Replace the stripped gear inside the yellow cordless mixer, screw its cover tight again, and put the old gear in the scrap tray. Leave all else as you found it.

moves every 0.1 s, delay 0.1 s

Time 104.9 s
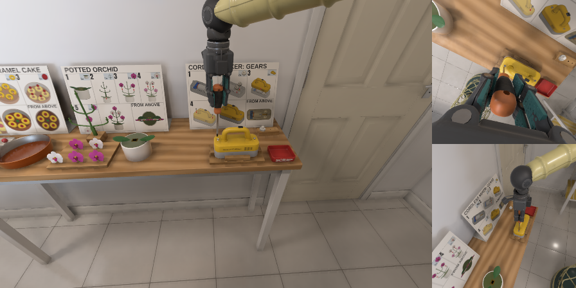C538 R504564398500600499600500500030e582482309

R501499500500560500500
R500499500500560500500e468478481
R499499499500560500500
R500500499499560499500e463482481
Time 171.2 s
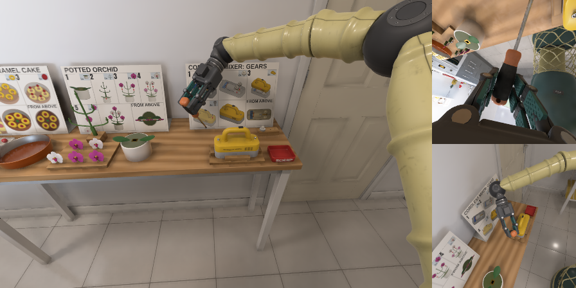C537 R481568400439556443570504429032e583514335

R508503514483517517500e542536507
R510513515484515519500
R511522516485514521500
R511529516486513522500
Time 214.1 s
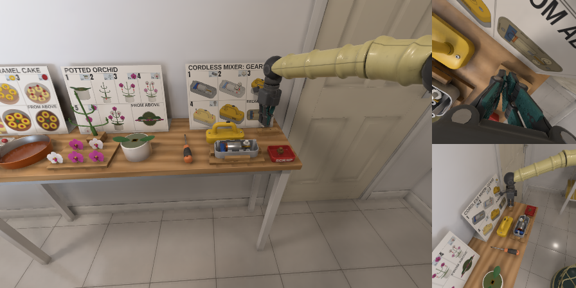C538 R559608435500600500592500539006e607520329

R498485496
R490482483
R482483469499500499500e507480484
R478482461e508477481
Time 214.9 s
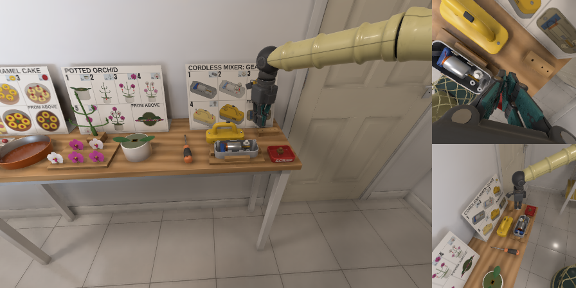C537 R545595411501600501592499539006e610504316

R477494459
R479501462e502487488
R483509469499500501500
R490520482
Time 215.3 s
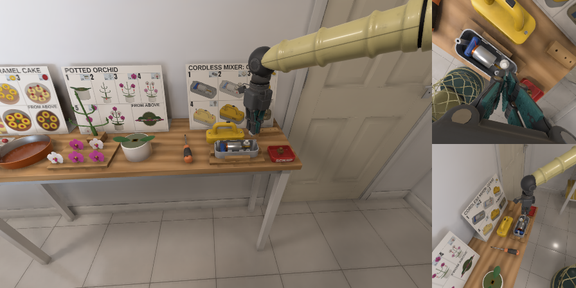C537 R536596395500600501592499539006e610498310

R496528493
R499525499
R500516500e501508506
R500507499e502505503
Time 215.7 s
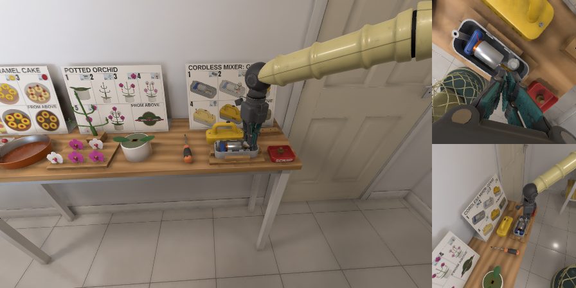C538 R535605394500600500592500539006e610500312

Re501502501
hold
hold
R500500500
R500502500
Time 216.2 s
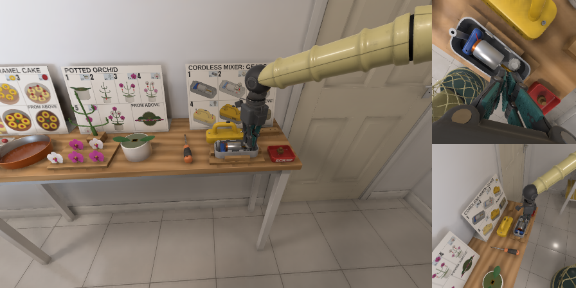C537 R535605394500600500592500539006e610501313

R500504500
R499505500
R499505500
R500505500
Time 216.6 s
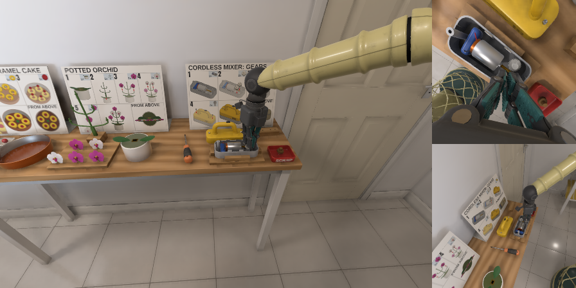C538 R535607394500600500592500539006e610501314

R500505500
R500505500
R500505500
R500505500
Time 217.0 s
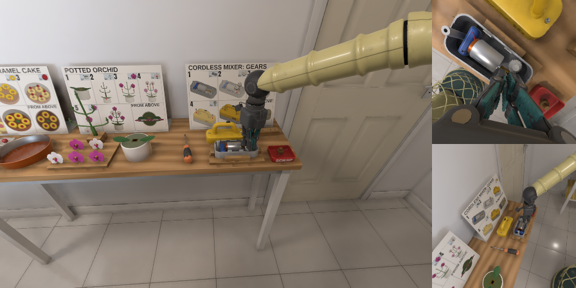C537 R535610394500600500592500539006e610502314

R500505500
R500505500
R500504500
hold
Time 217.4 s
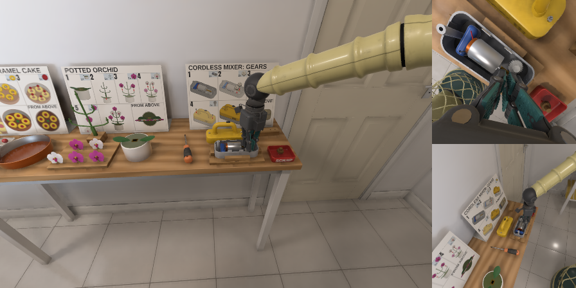C537 R535611394500600500592500539006e610502315

hold
R500500500
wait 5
R500500500500500500512
hold
hold
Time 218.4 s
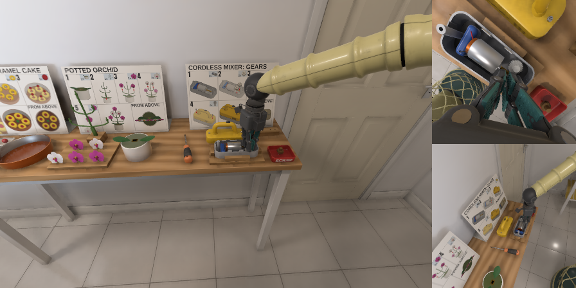C537 R535611394500600500592500539015e610502315

hold
hold
hold
R500489500
R499478501500499500500
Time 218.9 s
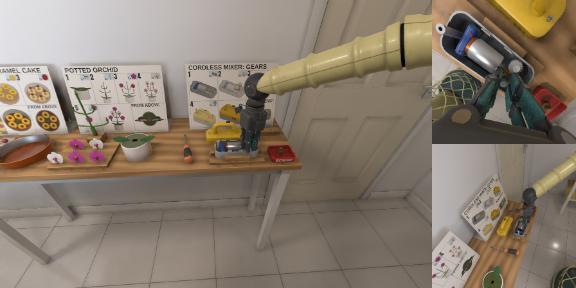C538 R535611394500600500592500539018e609502314

R495470507501493500500
R488470516501485500500e494501504
R480480529500473499500e487515520
R473491540500463499500e479526532
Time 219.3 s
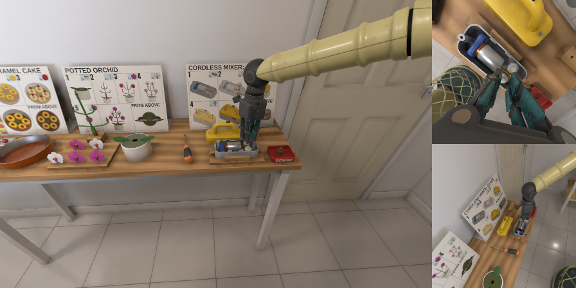C537 R532598399500600501585500553018e607502317

R469496545500458499500e473530536
R468497545501457500516e470531534
R469497543501458500500e468530531
R472498540501461500530e468529528
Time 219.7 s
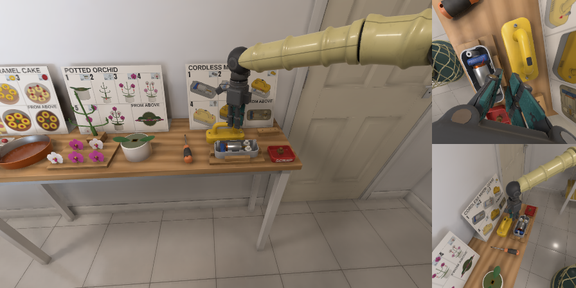C537 R520596418500600500539500592024e595515331

R480501528501469500500e478521519
R490504514501477500500e490514510
R497502505501488500500
R499501502501496500500
